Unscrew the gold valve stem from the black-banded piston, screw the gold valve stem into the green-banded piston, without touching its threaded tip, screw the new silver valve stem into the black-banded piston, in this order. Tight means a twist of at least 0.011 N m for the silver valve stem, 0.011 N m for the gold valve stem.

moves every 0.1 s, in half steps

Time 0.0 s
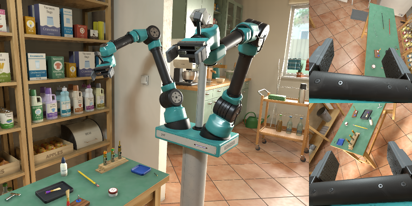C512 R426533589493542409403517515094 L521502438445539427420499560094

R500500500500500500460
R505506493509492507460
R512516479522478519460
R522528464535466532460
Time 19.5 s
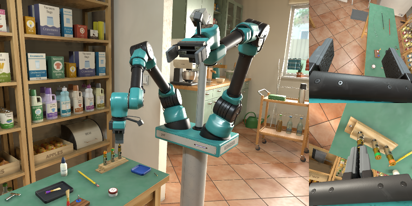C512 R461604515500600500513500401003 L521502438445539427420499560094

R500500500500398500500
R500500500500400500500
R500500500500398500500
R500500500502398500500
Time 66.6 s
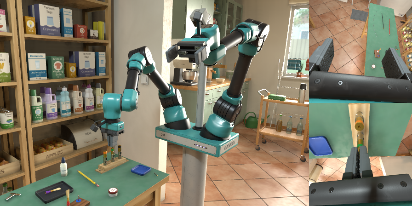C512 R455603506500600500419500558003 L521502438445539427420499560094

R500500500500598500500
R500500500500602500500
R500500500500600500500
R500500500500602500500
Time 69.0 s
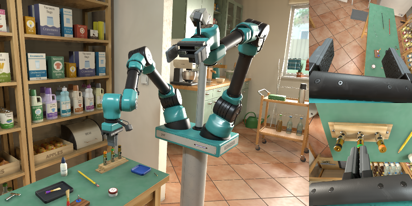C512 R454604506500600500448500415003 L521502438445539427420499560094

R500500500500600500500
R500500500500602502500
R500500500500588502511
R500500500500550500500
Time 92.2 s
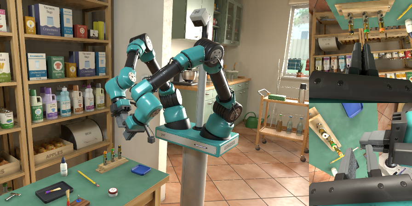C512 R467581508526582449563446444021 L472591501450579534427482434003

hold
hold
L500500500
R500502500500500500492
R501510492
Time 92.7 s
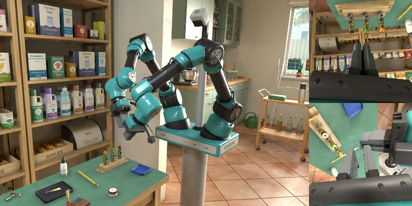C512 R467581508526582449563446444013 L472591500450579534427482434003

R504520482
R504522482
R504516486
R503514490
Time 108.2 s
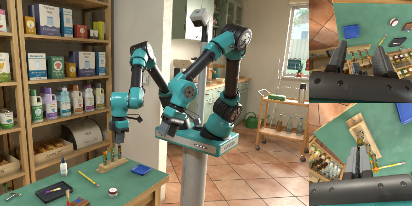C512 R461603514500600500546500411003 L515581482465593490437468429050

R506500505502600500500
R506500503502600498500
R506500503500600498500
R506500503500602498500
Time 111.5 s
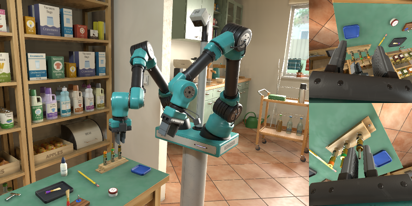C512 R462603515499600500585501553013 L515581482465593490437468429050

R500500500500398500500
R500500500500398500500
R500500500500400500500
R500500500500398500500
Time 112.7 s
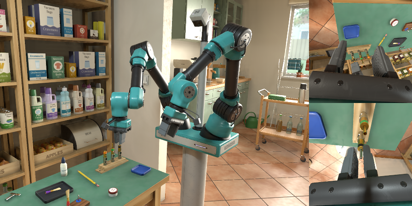C512 R462603514500600499407500537013 L515581482465593490437468429050

hold
R500500500500500500486
hold
hold
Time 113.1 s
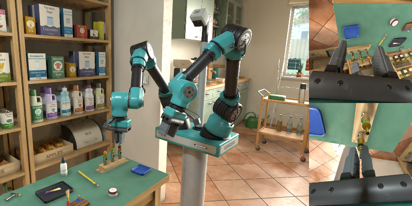C512 R462603515500600499404500529008 L515581482465593490437468429050

hold
hold
R502500498500528500500
R502500498500568500500
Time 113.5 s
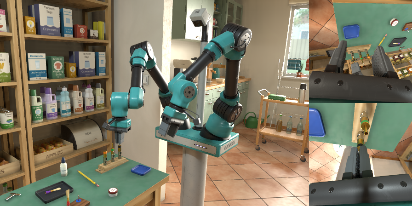C512 R462603515500600500407500536003 L515581482465593490437468429050

R500500498500594500500
R500500500500602500500
R500500500500606500500
R500500500500602500500
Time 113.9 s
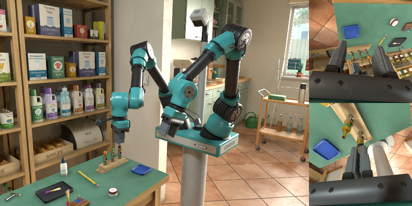C512 R462603515500600500456500590003 L515581482465593490437468429050

R500500500500602500500
R500500500500602500500
R500500500500604500500
R500500500500602500500
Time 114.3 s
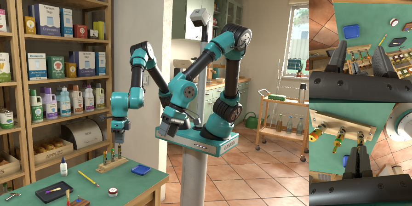C512 R462603514500600500532500595003 L515581482465593490437468429050

R500500500500602500500
R500500500500600500500
R500500502500600500500
R500500502500604500500
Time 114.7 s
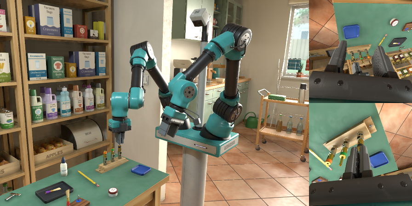C512 R462603514499600500589501546003 L515581482465593490437468429050

R502500502500602500500
R502500502502600500500
R502500502502600498500
R502500502500602498500
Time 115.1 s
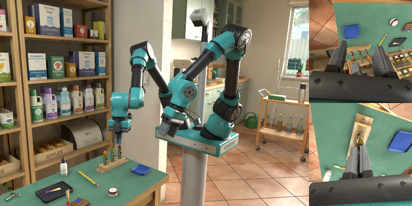C512 R461603514499600500595501470003 L515581482465593490437468429050

R502500502500602500500
R502500502500602500500
R502500502500602498500
R502500502500602498500
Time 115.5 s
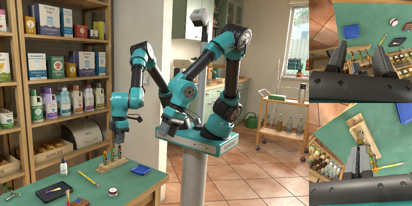C512 R461603514500600500547500412003 L515581482465593490437468429050

R502500500502602500500
R504500500500600500500
R504500500500600500500
R502500500500600498500
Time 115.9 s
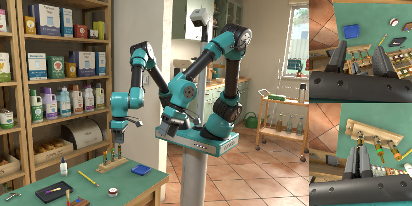C512 R461603515499600500472500404003 L515581482465593490437468429050

R502500500500602498500
R502498500498600500500
R502498500500602500500
R502498500500588500510
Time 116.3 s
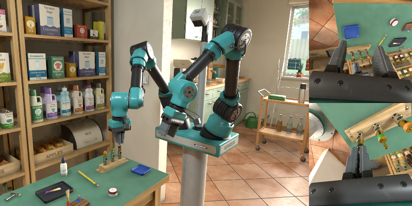C512 R461603515500600500418500443003 L515581482465593490437468429050

R502498498500550500500
hold
R500502500500502500500
hold
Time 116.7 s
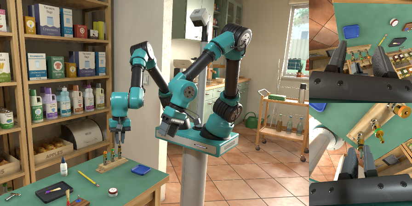C512 R462603514500600500404500472013 L515581482465593490437468429050

hold
R500500500500456500500
R500498500500414500500
R500498500500400498500
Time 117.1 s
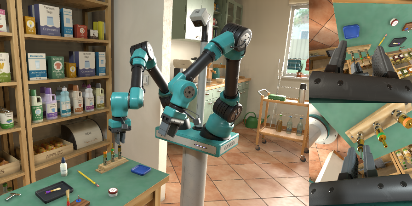C512 R462603515500600500413500451013 L515581482465593490437468429050

R500500500500398498500
R500502500500396500500
R500500500500398500500
R500500500500400500500
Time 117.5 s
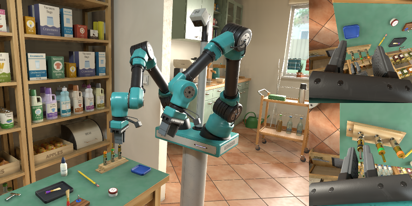C512 R462603515500600500480500402013 L515581482465593490437468429050

R500500500500396500500
R500500500500396500500
R500500500500398500500
R500500500500400500500
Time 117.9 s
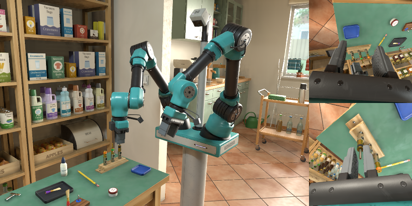C512 R462603515500600500555500416013 L515581482465593490437468429050

R500500500500396500500
R500500500500400500500
R500500500500398500500
R500500500500400500500
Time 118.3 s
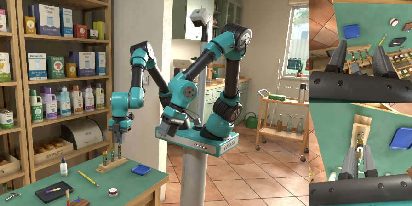C512 R462603515500600500598500479013 L515581482465593490437468429050

R500500500500398500500
R500500500500398500500
R500500500500398500500
R500500500500400500500
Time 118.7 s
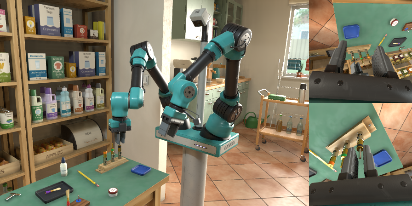C512 R462603515500600500584500554013 L515581482465593490437468429050

R500500500500398500500
R500500500500398500500
R500500500500398500500
R500500500500398500500
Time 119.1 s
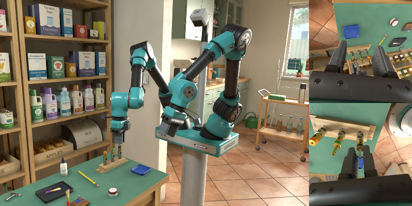C512 R462603515500600500523500597013 L515581482465593490437468429050

R500500500500398500500
R500500500500398500500
R500500500500398500500
R500500500500398500500
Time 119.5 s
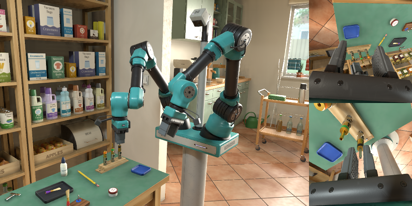C512 R462603515500600500448500586013 L515581482465593490437468429050

R500500500500398500500
R500500500500400500500
R500500500500424500500
R500500500500466500500
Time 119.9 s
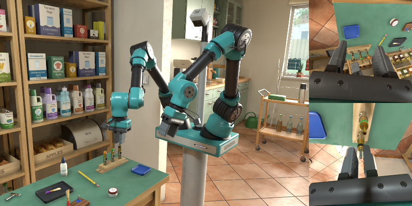C512 R462603515500600500405500533013 L515581482465593490437468429050

R500500500500492500500
R500500500500500500486
hold
hold
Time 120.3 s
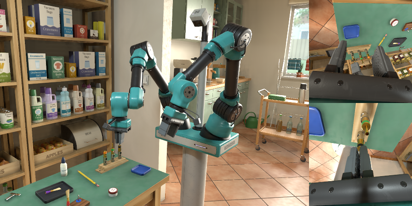C512 R462603515500600500404500529004 L515581482465593490437468429050

hold
hold
R502500500500526500500
R502500500500568500500
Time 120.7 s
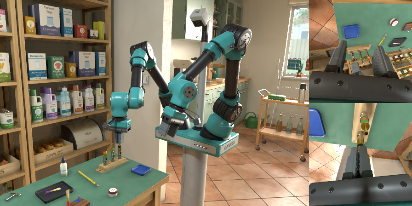C512 R462603515500600500407500536003 L515581482465593490437468429050

R502500500500596500500
R500500500500604500500
R500500500500604500500
R500500500500604500500
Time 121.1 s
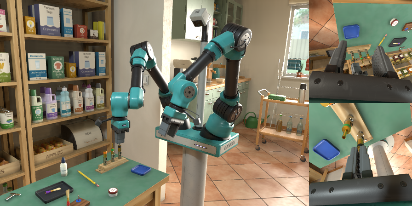C512 R462603515500600500457500590003 L515581482465593490437468429050

R500500500500602500500
R500500500500602500500
R500500500500600500500
R500500500500602500500
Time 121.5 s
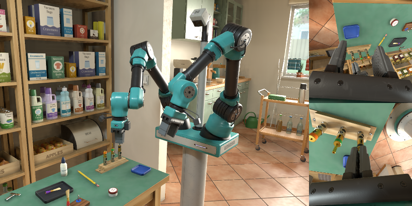C512 R462603514500600500532500595003 L515581482465593490437468429050

R500498500500602500500
R500498500500602500500
R500498500500602500500
R502498502500600500500
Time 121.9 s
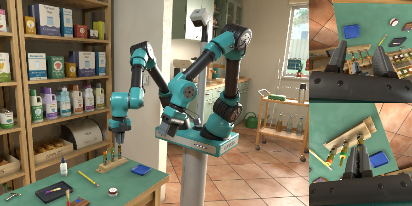C512 R462603514500600500589500545003 L515581482465593490437468429050

R502498502500600500500
R502498502502600500500
R502498502502602498500
R502498502500602498500
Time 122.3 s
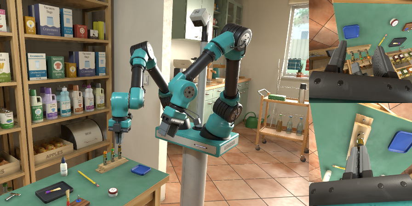C512 R461603514499600500595501470003 L515581482465593490437468429050

R502498502500602500500
R502498502502602500500
R502498502500602498500
R502498500500600498500
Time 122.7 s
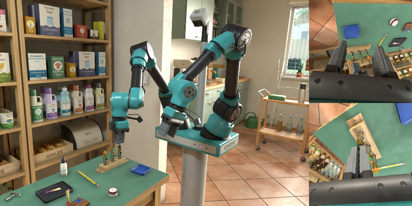C512 R461603514500600500547500412003 L515581482465593490437468429050

R502498500500602500500
R502498500500602500500
R502498500500602500500
R502498500500604500500
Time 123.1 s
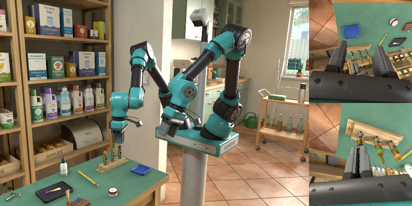C512 R461603515500600500472500404003 L515581482465593490437468429050

R502498500500602500500
R502498500498602500500
R502498500500602500500
R502498500500590498511
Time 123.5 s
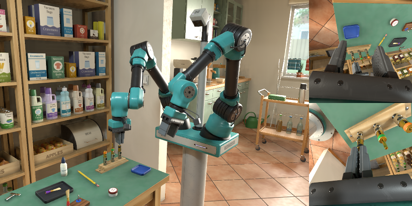C512 R461603515500600500413500451003 L515581482465593490437468429050

R502498500500550498500
R502498500500514500500
hold
hold
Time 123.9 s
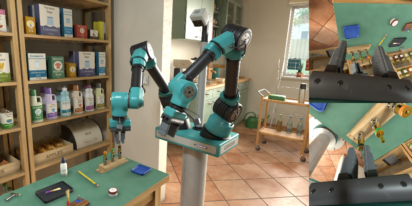C512 R462603515500600500404500472014 L515581482465593490437468429050

R500502500500500500500
hold
R500500500
hold
R500500500500488500500
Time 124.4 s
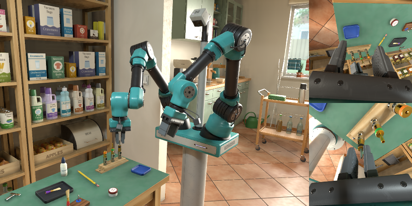C512 R462603515500600500404500472014 L515581482465593490437468429050

R500500500500448500500
R500500500500414500500
R500500500500402500500
R500500500500400500500
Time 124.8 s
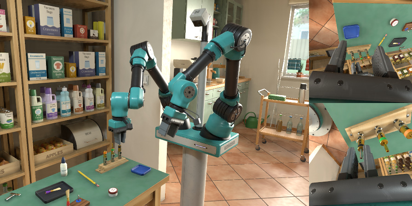C512 R462603515500600500433500426014 L515581482465593490437468429050

R500500500500398500500
R500500500500396500500
R500500500500400498500
R500500500500398498500
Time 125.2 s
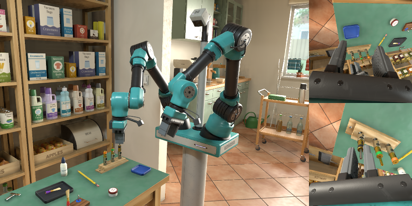C512 R462603515500600500503500400014 L515581482465593490437468429050

R498500500500396500500
R500500500500398500500
R500500500500400500500
R500500500500398500500
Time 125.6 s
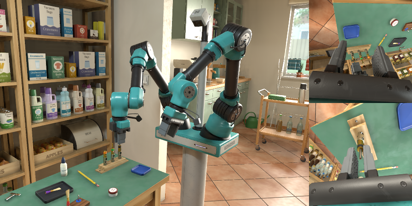C512 R462603515500600500573500431014 L515581482465593490437468429050

R500500500500398500500
R500500500500398500500
R500500500500398500500
R500500500500398500500
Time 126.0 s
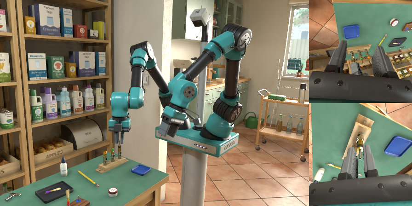C512 R462603515500600500600500502014 L515581482465593490437468429050

R500500500500398500500
R500500500500400500500
R500500500500398500500
R500500500500396500500
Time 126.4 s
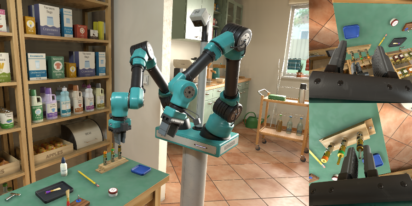C512 R462603515500600500570500572014 L515581482465593490437468429050

R500500498500398500500
R500500498500400500500
R500500500500398500500
R500500500500398500500
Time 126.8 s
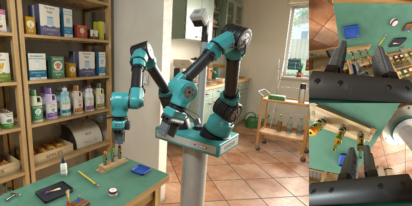C512 R462603514500600500510500600014 L515581482465593490437468429050

R500500500500396500500
R500500500500396500500
R500500500500400500500
R500500500500398500500
